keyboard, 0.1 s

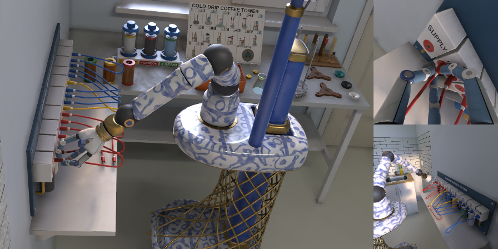R -237 1064 1177, -73 65 -19, -43 -23 87, 9, tips 0 -10 145, 16 10 143, -9 -1 146. Base. Camera 1253, 9 59 80, 99 -14 0

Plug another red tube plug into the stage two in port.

> d2 x9
